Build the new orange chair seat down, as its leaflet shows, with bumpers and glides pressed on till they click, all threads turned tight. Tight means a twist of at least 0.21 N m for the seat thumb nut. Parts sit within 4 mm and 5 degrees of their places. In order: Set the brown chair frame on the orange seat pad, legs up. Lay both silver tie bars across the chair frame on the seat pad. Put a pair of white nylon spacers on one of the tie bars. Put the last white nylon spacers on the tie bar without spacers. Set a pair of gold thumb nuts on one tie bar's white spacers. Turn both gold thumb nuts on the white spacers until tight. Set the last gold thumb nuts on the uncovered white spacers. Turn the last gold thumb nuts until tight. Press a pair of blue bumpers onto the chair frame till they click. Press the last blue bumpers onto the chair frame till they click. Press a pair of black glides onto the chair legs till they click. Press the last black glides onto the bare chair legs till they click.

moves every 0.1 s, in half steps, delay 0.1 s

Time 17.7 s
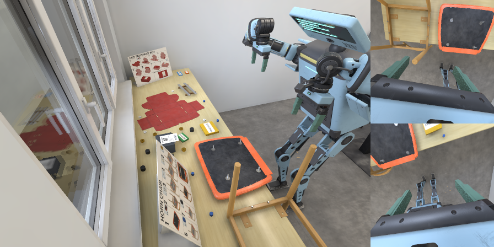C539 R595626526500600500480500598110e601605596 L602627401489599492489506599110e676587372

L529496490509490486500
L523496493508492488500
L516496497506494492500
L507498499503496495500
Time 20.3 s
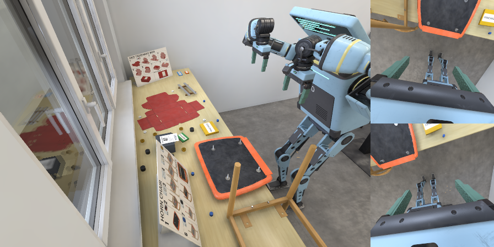C539 R595626526500600500480500598110e601605596 L610626445500600500480500598110e659579386

Re525452516
Re525456516
Re528454513 Le503496500
Re529454512
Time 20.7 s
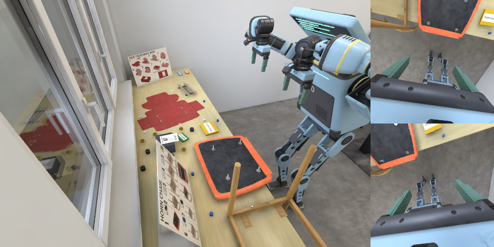C539 R595626526500600500481500598110e605597599 L610626445500600500480500598110e659579386

R500502500e528458507
R501496499e531454505
Re531456505 L500500500
Re531456502
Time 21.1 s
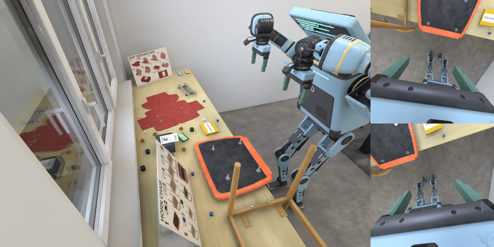C539 R595626526500600500481500598110e612587600 L610626445500600500480500598110e659579386

Re531458499
hold
hold
hold
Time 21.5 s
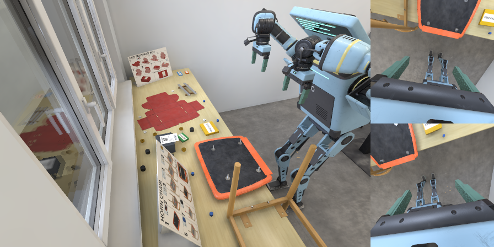C539 R595626526500600501481499598110e617579600 L610626445500600500480500598110e659579386

hold
hold
B500501500
B501504500
B502506500
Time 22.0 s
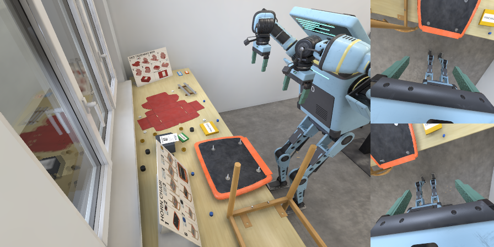C539 R595626526500600500481500598110e617579600 L610626445500600500480500598110e660579386

B503509500
B503511501
B503514501
B504516501
